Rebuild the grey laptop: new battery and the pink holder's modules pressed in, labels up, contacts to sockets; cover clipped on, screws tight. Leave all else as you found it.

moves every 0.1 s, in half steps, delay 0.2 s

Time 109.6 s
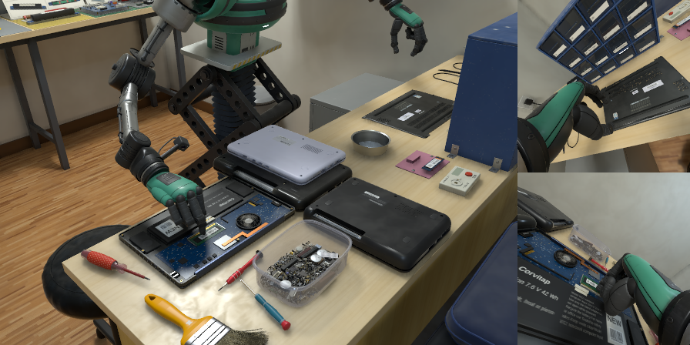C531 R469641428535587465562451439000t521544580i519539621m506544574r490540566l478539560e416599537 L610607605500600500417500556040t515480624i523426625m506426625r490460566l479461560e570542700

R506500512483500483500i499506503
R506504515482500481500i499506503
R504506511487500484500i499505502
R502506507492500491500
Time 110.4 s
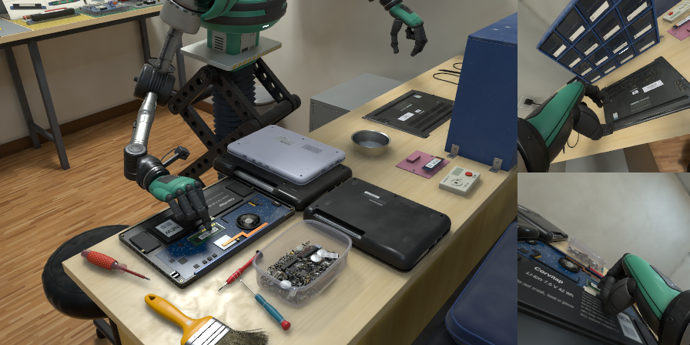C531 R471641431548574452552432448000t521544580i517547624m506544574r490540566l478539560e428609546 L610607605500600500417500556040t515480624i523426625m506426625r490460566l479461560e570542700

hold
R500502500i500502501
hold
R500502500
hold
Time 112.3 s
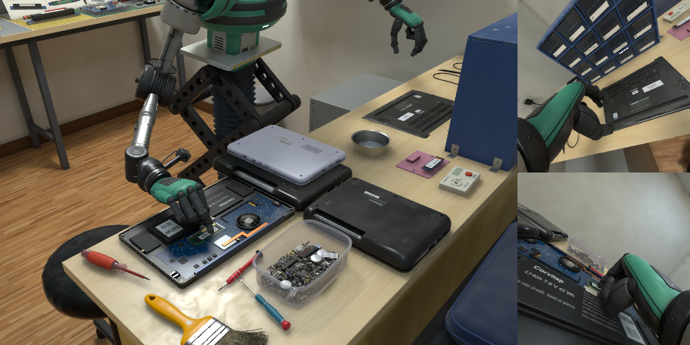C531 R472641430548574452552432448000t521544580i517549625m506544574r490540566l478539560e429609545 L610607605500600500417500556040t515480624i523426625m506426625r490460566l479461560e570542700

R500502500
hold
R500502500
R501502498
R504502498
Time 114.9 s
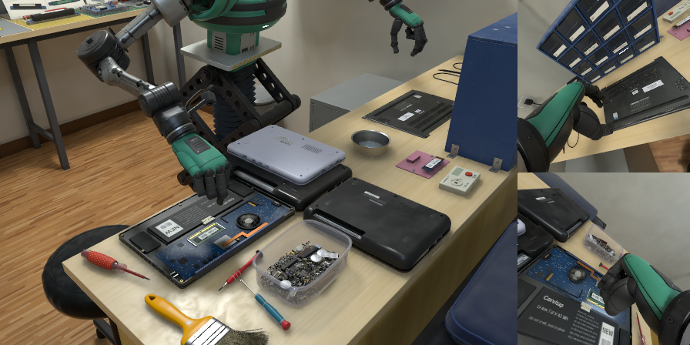C531 R477627435507600493571490431000t521544580i517548624m506544574r490540566l478539560e406580521 L610607605500600500417500556040t515480624i523426625m506426625r490460566l479461560e570542700

hold
R502498501
hold
Ri500498500
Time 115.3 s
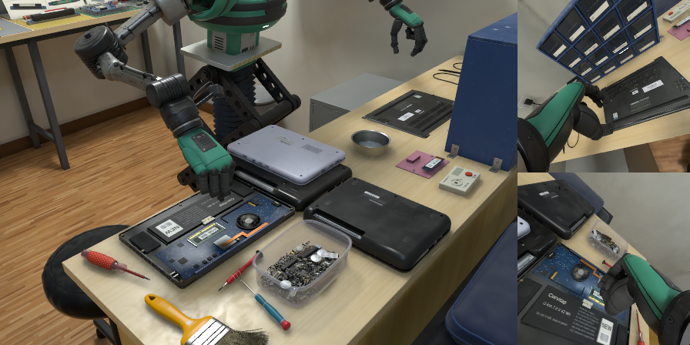C531 R477626436500600500571500430000t521544580i517548624m506544574r490540566l478539560e407577517 L610607605500600500417500556040t515480624i523426625m506426625r490460566l479461560e570542700

Rt500500508i499507502
Rt498492529i497526504
Rt496468542i498546502
Rt495450532i499547497l501500500
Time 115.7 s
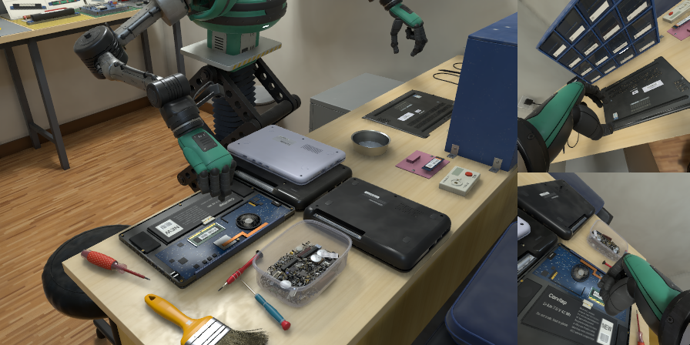C531 R478626436500600500572500430000t521544586i517552625m506544574r490540566l478539560e407577517 L610607605500600500417500556040t515480624i523426625m506426625r490460566l479461560e570542700

Rt497456513i501531495
Rt498474500
Rt499489498
hold
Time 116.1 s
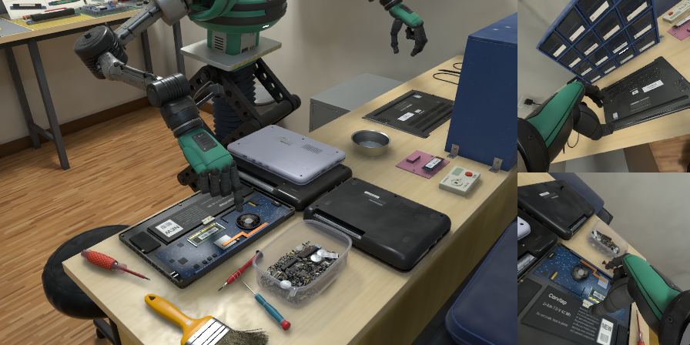C531 R478626436500600500572500430064t516495625i515603624m506544574r490540566l478539560e407577517 L610607605500600500417500556040t515480624i523426625m506426625r490460566l479461560e570542700

hold
hold
R526500513t500501501i499495502
R555498527t500507502i499486502
R581496540500502500500t501512501i500483497
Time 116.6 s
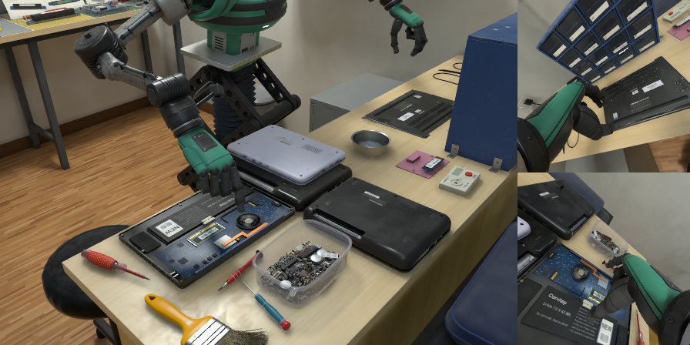C531 R478626436500600500571500430072t515488623i516605624m506544574r490540566l479539560e407577517 L610607605500600500417500556040t515480624i523426625m506426625r490460566l479461560e570542700

R594494545t500514501
R600494548t500509500i500492488
R602496549t500505500i501490485
R602498549i501489488
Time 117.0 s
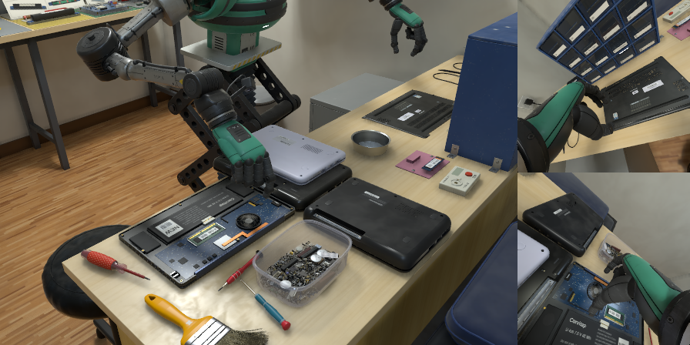C531 R496625444500600500571500429050t515501625i515587621m506544574r490540566l479539560e410577512 L610607605500600500417500556040t515480624i523426625m506426625r490460566l479461560e570542700

R601498550t500500497i501490495
R599498549t500505492
R599498546501502498500t501511484i501495500
R599498546t501511484
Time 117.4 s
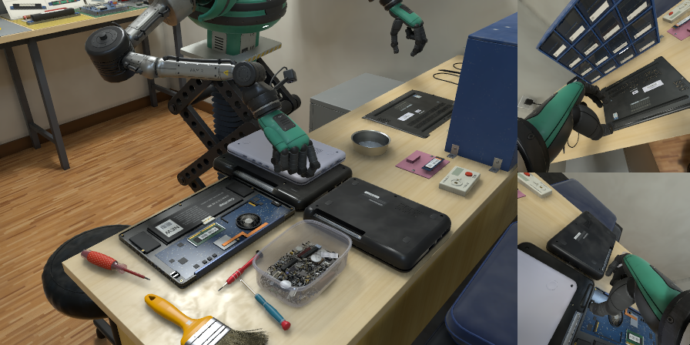C531 R517625455499600500571500429038t515505624i517572608m506544574r490540566l479539560e418574501 L610607605500600500417500556040t515480624i523426625m506426625r490460566l479461560e570542700

R602500549t501509490
R603500550t501509496
R602498549t500500499i500499499
R602496549t499500500i500496499m500500498r500500498l500500498
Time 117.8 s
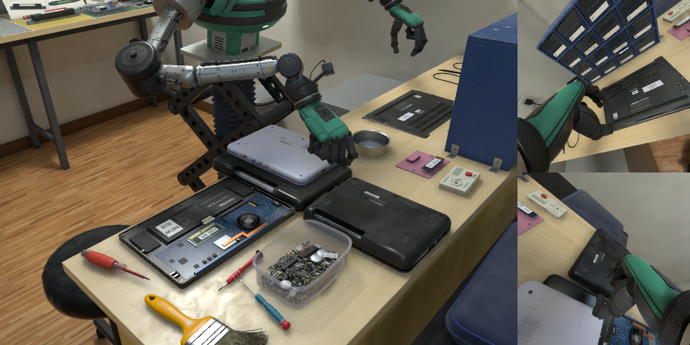C531 R539625464500600501570501429023t516519607i517569608m506544574r490540566l479539560e435581495 L610607605500600500417500556040t515480624i523426625m506426625r490460566l479461560e570542700

R602496549t500502500i499500500m499500500r499500500l501500500
R602498549498502499500i500501501m500500501
R602498549t501504500r500500501l500500501
R600498548i500501500
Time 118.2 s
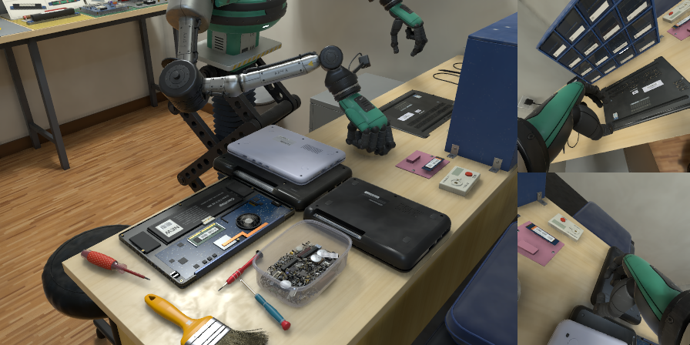C531 R561625475500600501570501429019t516522607i517567607m506544573r490540566l479539559e457592497 L610607605500600500417500556040t515480624i523426625m506426625r490460566l479461560e570542700

R600498548
R599500549
R599500549
R600502548
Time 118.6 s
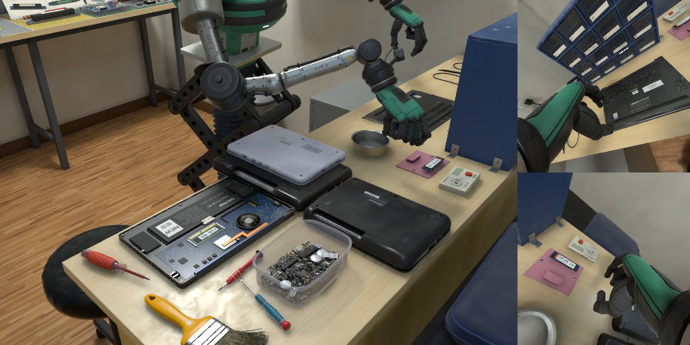C531 R582625485500600500570500428017t517525607i517569608m506544574r490540566l478539560e479595503 L610607605500600500417500556040t515480624i523426625m506426625r490460566l479461560e570542700

R596512544
R569540532501502498500
R539568519
R515576507
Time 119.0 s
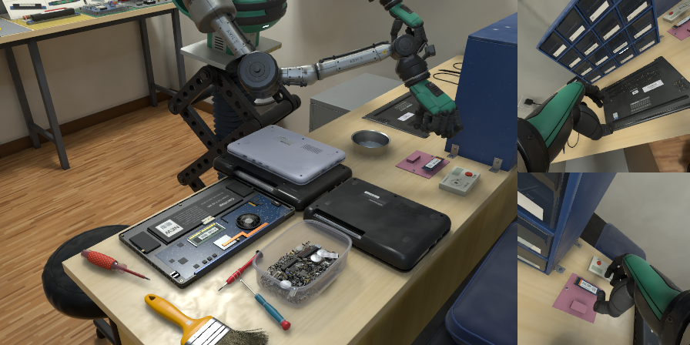C531 R603627494499600500570500428017t517525607i517569607m506544574r490540566l478539560e499591511 L610607605500600500417500556040t515480624i523426625m506426625r490460566l479461560e570542700

R503566500
R497540497
hold
R498502499
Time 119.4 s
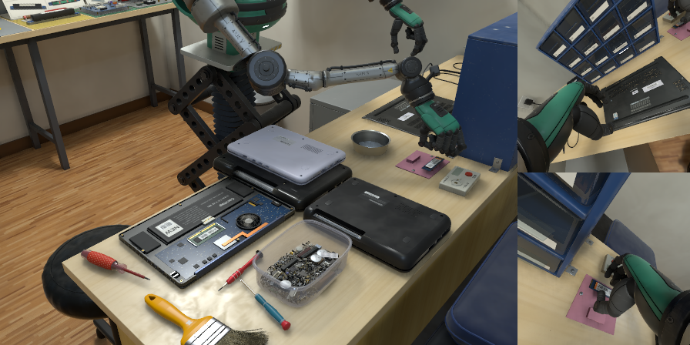C531 R606641496500600501569501428017t517525607i517569607m506544574r490540566l478539560e504592517 L610607605500600500417500556040t515480624i523426625m506426625r490460566l479461560e570542700

Re499496494
hold
hold
R501508498500496500500
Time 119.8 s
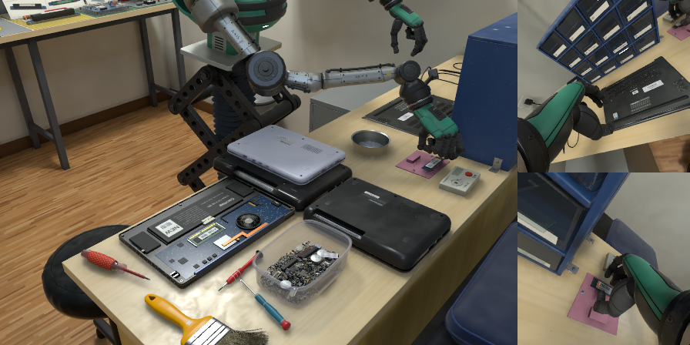C531 R606641496500600500569500428017t517525607i517569607m506544574r490540566l478539560e503592517 L610607605500600500417500556040t515480624i523426625m506426625r490460566l479461560e570542700

R501514498497494500500
R501518498
R500516500500498500500
hold
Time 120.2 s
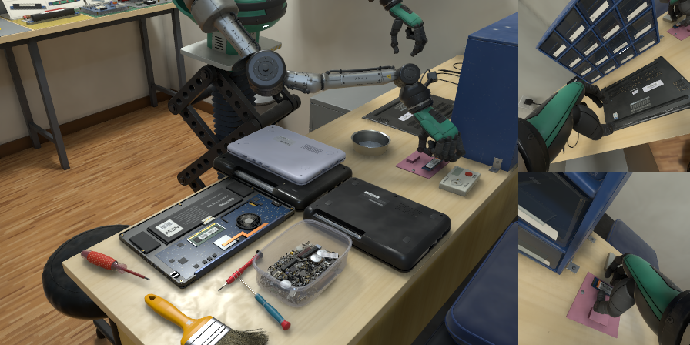C531 R606643496500600499571500430017t517525607i517569607m506544574r490540566l478539560e503592517 L610607605500600500417500556040t515480624i523426625m506426625r490460566l479461560e570542700

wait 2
R500500500
Rt500502500i500497500
Rt500505499i500495500
hold
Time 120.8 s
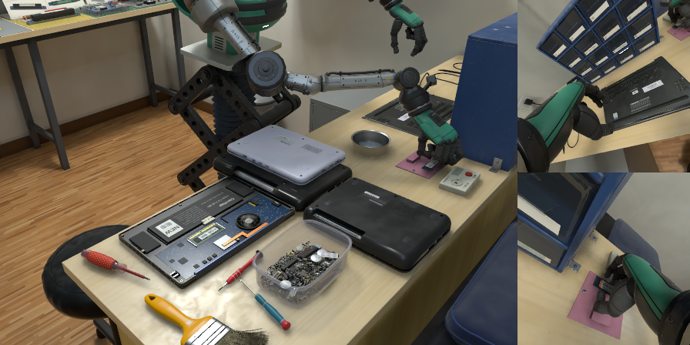C531 R606645496500600500571500430017t517525607i517569607m506544574r490540566l478539560e503592517 L610607605500600500417500556040t515480624i523426625m506426625r490460566l479461560e570542700

Rt500503500i500495500
Ri500496500
Rt500502500
Rt500499499i500499499
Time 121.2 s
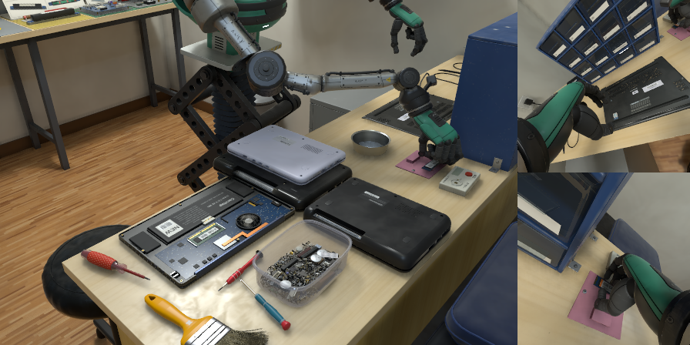C531 R606645496500600500571500430010t517529606i518564608m506544574r490540566l478539560e503592517 L610607605500600500417500556040t515480624i523426625m506426625r490460566l479461560e570542700

Rt501502498i501497498m500500497r500500498l500501498
Rr500500497l501500497
Rt501504499i501496499m500500497r500500497l501500497
Rt500504499i501494498m500500497r500500497l501501498
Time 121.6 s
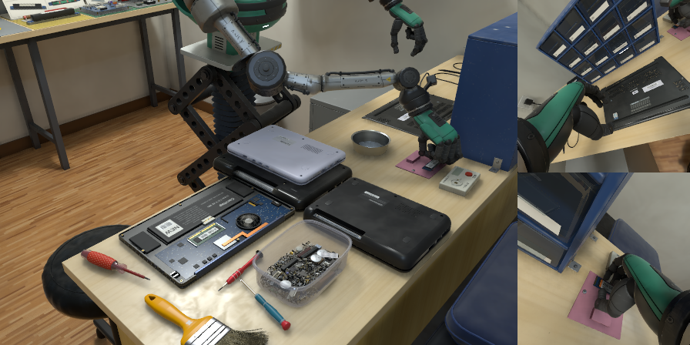C531 R606645496500600500571500430009t517529606i518562607m506544574r490540566l478539559e503592517 L610607605500600500417500556040t515480624i523426625m506426625r490460566l479461560e570542700

Rt500505498m500500497r500500497l501500498
Ri501493497m500500497r500500497l500500498
hold
Rm500500497r500500497l500500498
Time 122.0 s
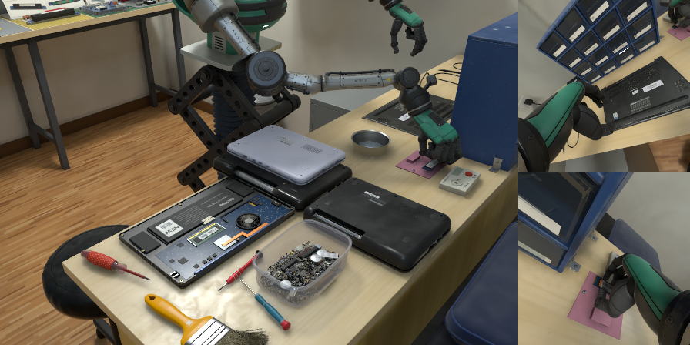C531 R606645496500600500571500430008t518530606i518563608m507544569r490540562l479540556e503592517 L610607605500600500417500556040t515480624i523426625m506426625r490460566l479461560e570542700

R498496499
R498474499m500500497r500501498l500501498
R500446500
R497424500
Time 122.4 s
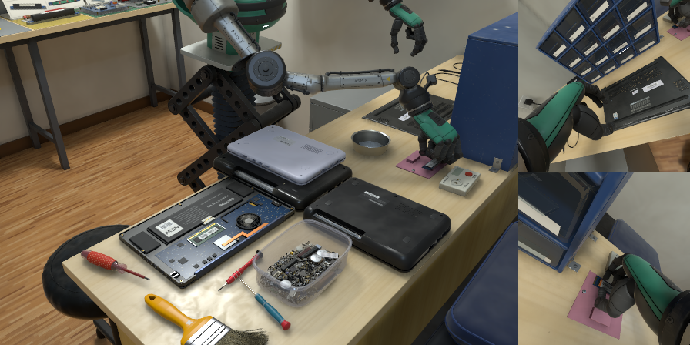C531 R606644496500600500571500430008t518530607i518563608m507544566r491540558l479540553e503592517 L610607605500600500417500556040t515480624i523426625m506426625r490460566l479461560e570542700

R487418497m500501498r499501499l500501499
R459434485
R432454473
R411478464r500501499e420516456
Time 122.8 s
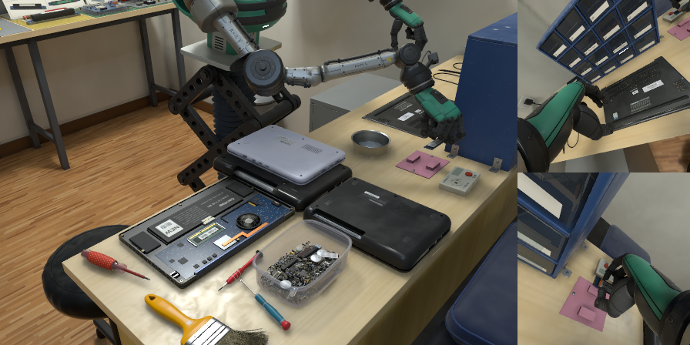C531 R604629495500600500571499430009t518530607i518563608m507545563r490541557l478541552e502591514 L610607605500600500417500556040t515480624i523426625m506426625r490460566l479461560e570542700

R402492462e409514457
R399502460
R399502460
R399502460
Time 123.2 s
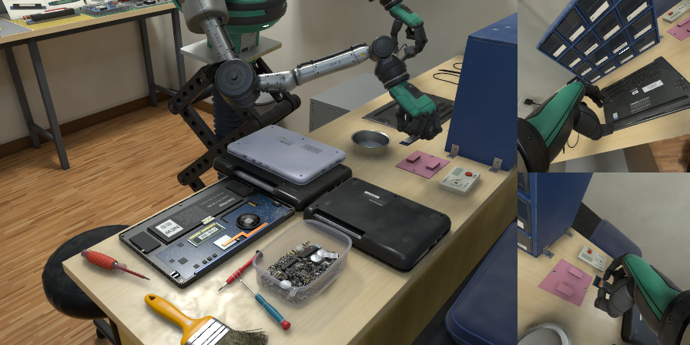C531 R586625488501600499571499430009t518530607i518562608m507545562r490542556l478541551e487594506 L610607605500600500417500556040t515480624i523426625m506426625r490460566l479461560e570542700

R398502461
R398502461
R399502460
R399502460e395462480
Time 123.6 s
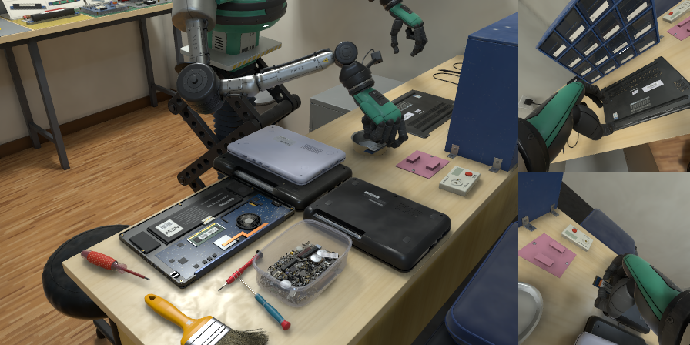C531 R565625480501600500571499430009t518530607i518562608m507545562r490542556l478541551e466594500 L610607605500600500417500556040t515480624i523426625m506426625r490460566l479461560e570542700

R399502460
R399500460
R401500461
R406500463
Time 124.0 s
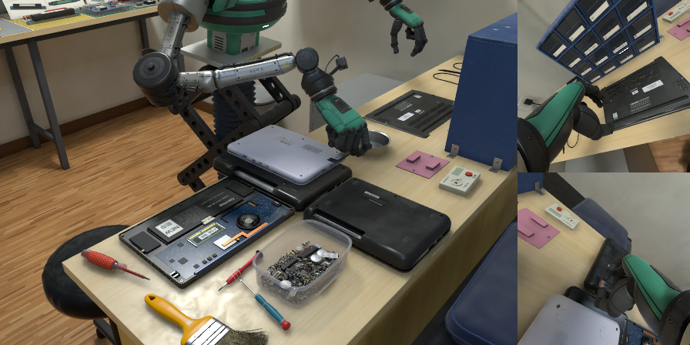C531 R543625471500600500571499430009t518530607i518562608m507545562r490542556l478541551e443587496 L610607605500600500417500556040t515480624i523426625m506426625r490460566l479461560e570542700

R414500467e421428506
R414500467e429468530
R406502463e433504554
R399502460
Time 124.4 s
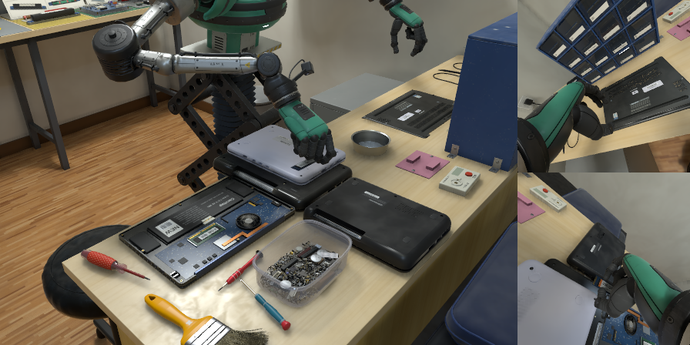C531 R524625463501600500571499430009t518530607i518562608m507545562r490542556l478541551e424571496 L610607605500600500417500556040t515480624i523426625m506426625r490460566l479461560e570542700

R397500458
R399506460
R403514461
R426538471
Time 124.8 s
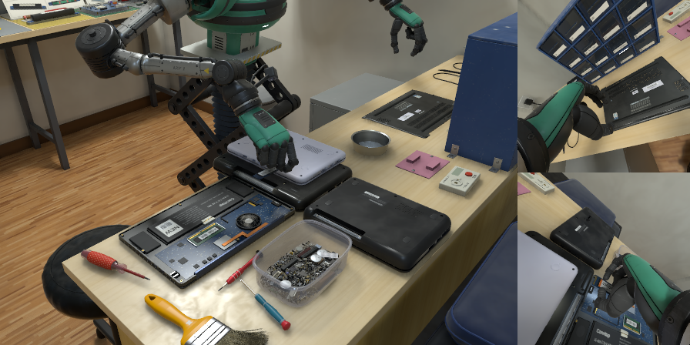C531 R503625455501600500571499430009t518530607i518562608m507545562r490542556l478541551e411574509 L610607605500600500417500556040t515480624i523426625m506426625r490460566l479461560e570542700

R455564482
R482574491
R495566496e504506498
R500542500
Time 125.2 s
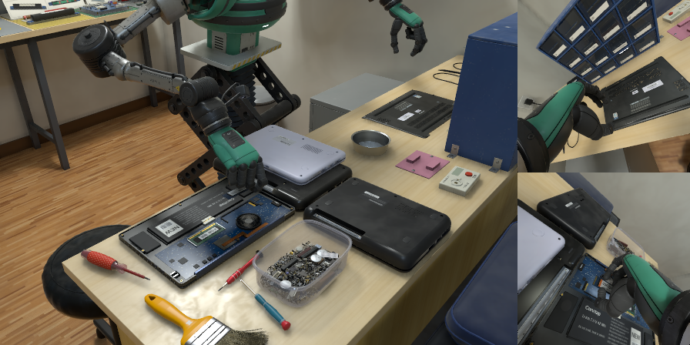C531 R489634450500600500571500430009t518530607i518562608m507545562r490542556l478541551e406577518 L610607605500600500417500556040t515480624i523426625m506426625r490460566l479461560e570542700

hold
hold
hold
R499504502504500498500
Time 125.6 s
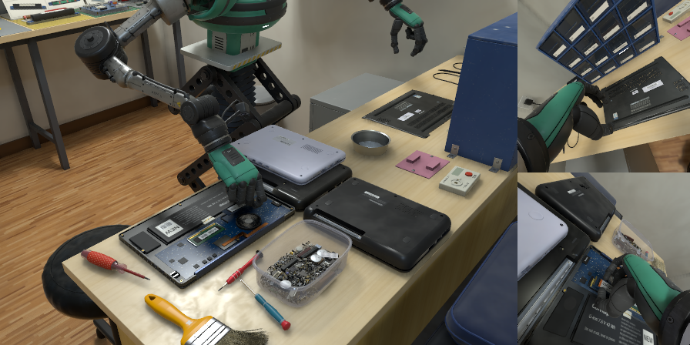C531 R489642450500600500571500430009t518530607i518562608m507545562r490542556l478541551e406577518 L610607605500600500417500556040t515480624i523426625m506426625r490460566l479461560e570542700

R497508500508500499500
R498510499508498499500
R498510499506498499500
hold
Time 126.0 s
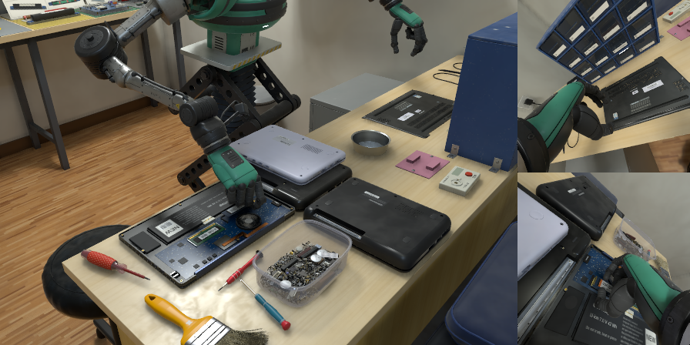C531 R489643450500600504571502430009t518530607i518562608m507545562r490542556l478541551e407577517 L610607605500600500417500556040t515480624i523426625m506426625r490460566l479461560e570542700

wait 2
R500500500
hold
R500502500
R500502500
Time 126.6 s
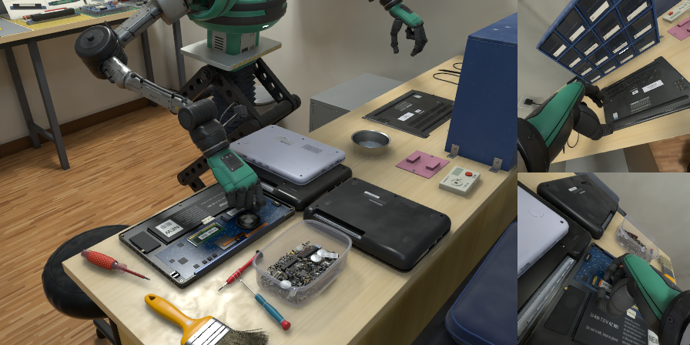C531 R489644450501600505572503430009t518530607i518562608m507545562r490542556l478541551e407577516 L610607605500600500417500556040t515480624i523426625m506426625r490460566l479461560e570542700

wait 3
R500500500
R500502500
hold
R500502500
hold
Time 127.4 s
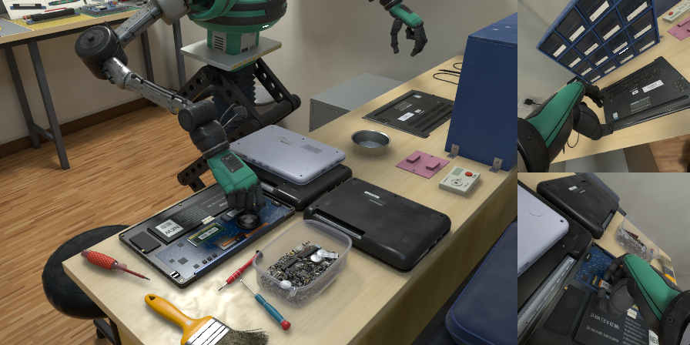C531 R489644450501600505572503430009t518530607i518563608m507545562r490542556l478541551e407577516 L610607605500600500417500556040t515480624i523426625m506426625r490460566l479461560e570542700

hold
Rt499503499i500497499
Rt500500501i500499500
Rt500499500i500501500
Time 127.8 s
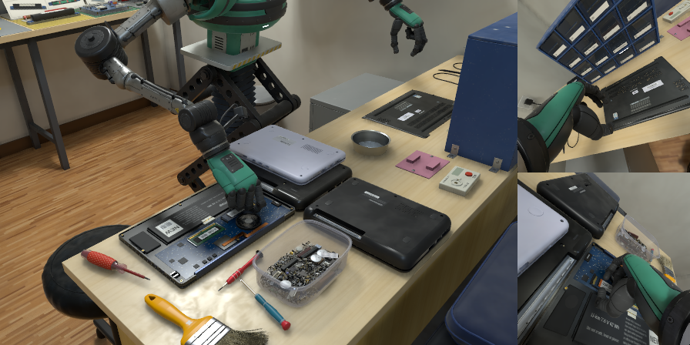C531 R489645450501600505572503430009t518530607i518563608m507545562r490542556l478541551e407577516 L610607605500600500417500556040t515480624i523426625m506426625r490460566l479461560e570542700

Rt500498500i500502500
hold
hold
Rt500498501
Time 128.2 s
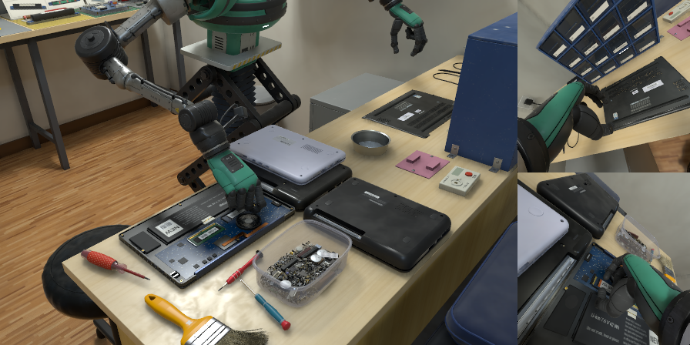C531 R489645450501600505572503430010t518530606i518564608m507545562r490542556l478541551e407577516 L610607605500600500417500556040t515480624i523426625m506426625r490460566l479461560e570542700

hold
R499498502
R499490502t500498501
R500486500497500500500t500498501
R500488500492502501500t500501500m500499503r500499502l500499501
R497492500492502501500m500499506r500499504l501497503
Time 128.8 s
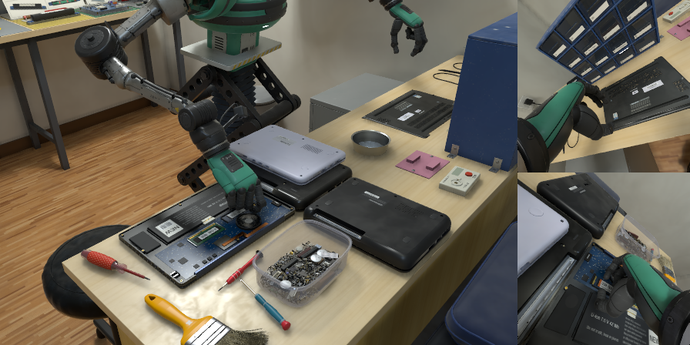C531 R489644450500600505572503430012t518528607i518565608m507545562r490542556l478541551e407577516 L610607605500600500417500556040t515480624i523426625m506426625r490460566l479461560e570542700

Ri500500499m500500506l501498505
Rm500500506r500499506
Rm500500506
Rr500500504l500500502
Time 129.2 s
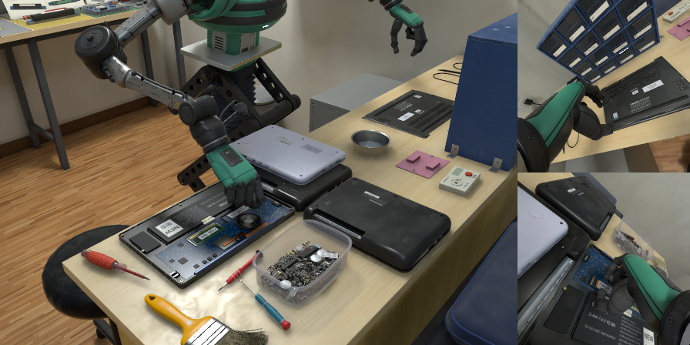C531 R488642450500600501571501430011t518528607i518565608m507544568r490541560l479539554e406577518 L610607605500600500417500556040t515480624i523426625m506426625r490460566l479461560e570542700

Rt500505499i500495500r500500503l500500503
R500500500
Ri500495500
R501500498t500502500i501495500
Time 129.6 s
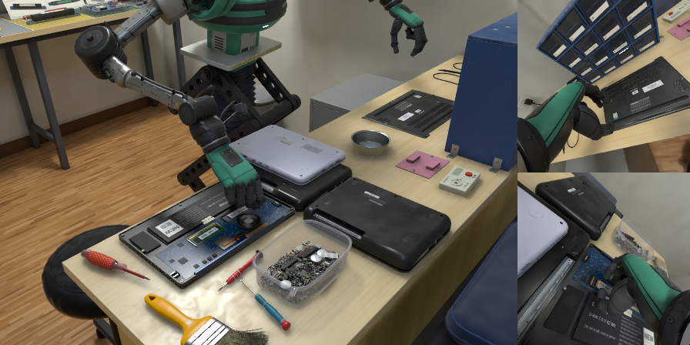C531 R488642450500600501571501430009t518530607i518563608m507544574r490540565l479539558e406577518 L610607605500600500417500556040t515480624i523426625m506426625r490460566l479461560e570542700

hold
R500500500t499502500
Rt500503500i500499500
hold
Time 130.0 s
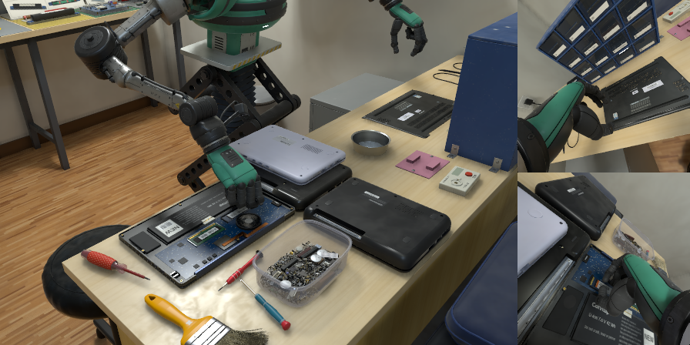C531 R489642450500600501571501430001t518534606i519557608m507544574r490540566l479539559e406577518 L610607605500600500417500556040t515480624i523426625m506426625r490460566l479461560e570542700

R500504500t500500499i500498499r500500499
R500510500t500502498i500496498m500500498r500500497l500500498
R500514500t500499500i499500500m500500501r500501500l501500500
R500516500t500501500i500499500m499500500r500501500
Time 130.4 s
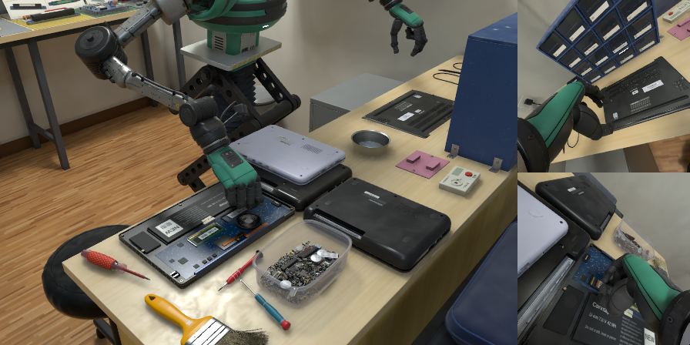C531 R489643450500600501571501430000t518537606i519555607m507544574r490540566l479539559e406578518 L610607605500600500417500556040t515480624i523426625m506426625r490460566l479461560e570542700

R500518500t500500501i500502501m500500502r500500501l500500501
R499520502t500501501m500500501
R497520503i499503503
Rt500500501i499501502
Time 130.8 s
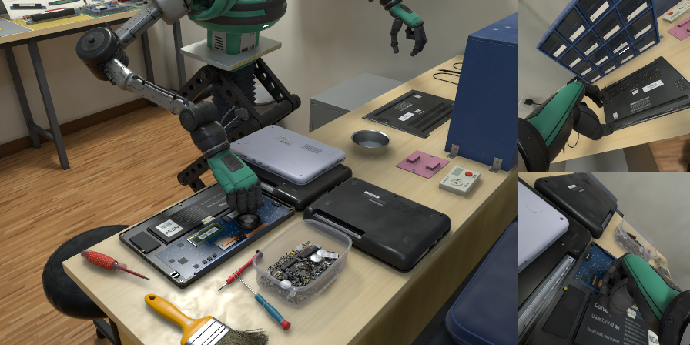C531 R489645450501600501571500430000t518538605i519553605m506544574r490540566l479539559e407578517 L610607605500600500417500556040t515480624i523426625m506426625r490460566l479461560e570542700

R497522500t501502500i500499501m500500497r500500498l500500498
Rt501503499i500497500r500500497l501500497
Rm500500497r500500497
R496520505i500499501m500500497r500500497l501501497
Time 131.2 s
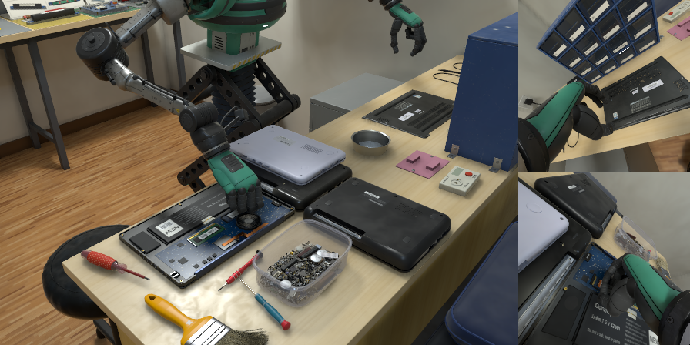C531 R489645449501600500571499430000t518539604i520553605m507544573r490540564l478539558e407579517 L610607605500600500417500556040t515480624i523426625m506426625r490460566l479461560e570542700

Rm500500497r500500497
hold
R496518505m500500497r500500497l500500498
hold
Rm500500497r500501497l500501498
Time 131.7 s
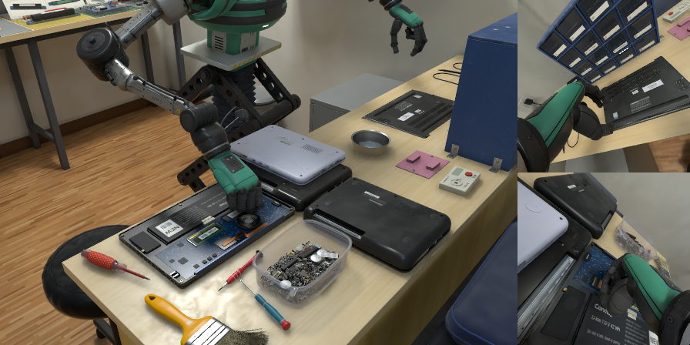C531 R489645449501600500571499430000t518540603i520552604m507544569r490540560l479540555e407579517 L610607605500600500417500556040t515480624i523426625m506426625r490460566l479461560e570542700

hold
Rm500500497l500501499
Rm500501498r499501499l500501499
hold
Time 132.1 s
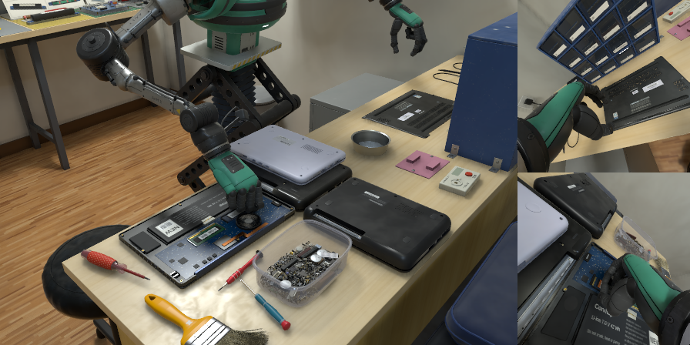C531 R489645449501600500571500430000t518540603i520552604m507544565r491541557l479541552e407579517 L610607605500600500417500556040t515480624i523426625m506426625r490460566l479461560e570542700

hold
Rm500501499r500502499
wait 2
R495492503
R493468502500500500500
R491448495495494493500t500498503i499504503m499498512r500497510l501497508
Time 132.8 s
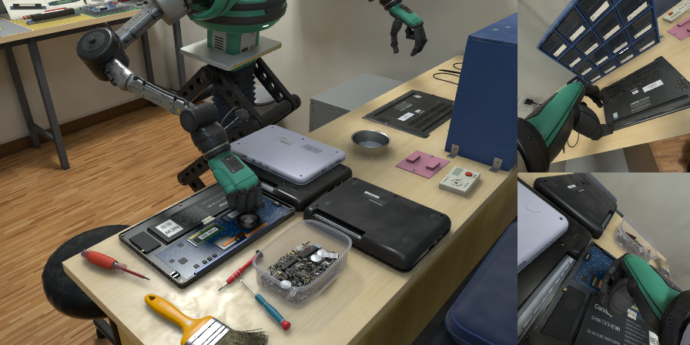C531 R489645449501600501571500430000t518540604i520552604m507546562r490543556l478542551e407579517 L610607605500600500417500556040t515480624i523426625m506426625r490460566l479461560e570542700

R484446495491488485500t500498502
R484460495491486482500
R490482497
R497496497l500500501
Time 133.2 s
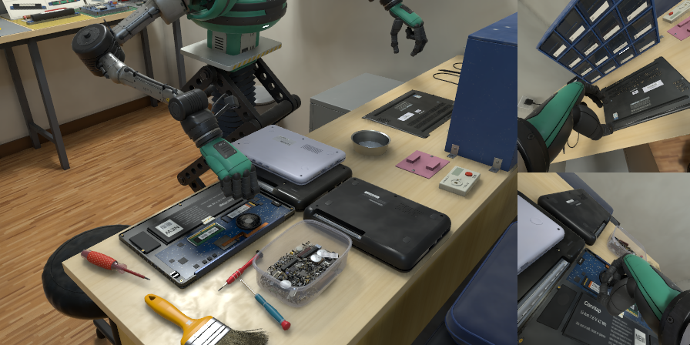C531 R487636449507600497575492434000t518538606i519556608m506543573r490540565l479539558e404577521 L610607605500600500417500556040t515480624i523426625m506426625r490460566l479461560e570542700

hold
hold
Rt506503502i500503502m500500502
Rt527515501i498529511m499504521r500497508l500500502
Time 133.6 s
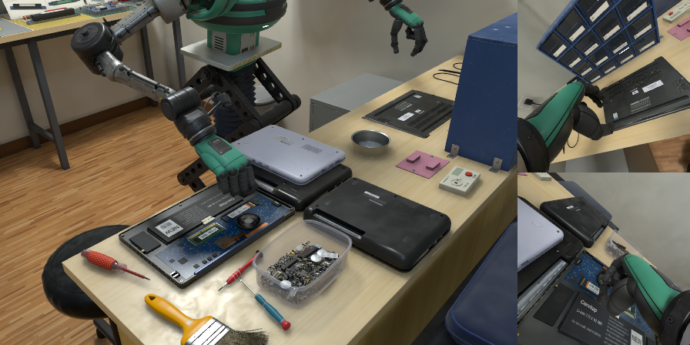C531 R486635448510599496576490436000t518538606i519557608m506543574r490540566l479539560e403576523 L610607605500600500417500556040t515480624i523426625m506426625r490460566l479461560e570542700

Rt541530492i498560506m498539549r498515541l499502520
Rt538543479i505573488m498592536r493562552l491530543
Rt516548469i508551481m499598505r493597524l482573530
Rt496537474i508521487m500562481r495581493l483576503
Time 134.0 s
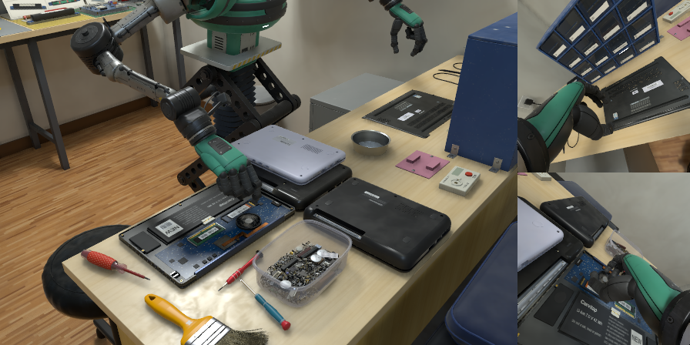C531 R486635448510599496576490436011t554559605i516604619m505565617r489544597l478538574e403576523 L610607605500600500417500556040t515480624i523426625m506426625r490460566l479461560e570542700

Rt492519484i505507493m501519486r499539482l489546484
Rt493506496i500497503m500500499
Rt498491507i493473520m499474514r501487508l499499500
Rt492477514i491440528m500423510r503446516l503476513
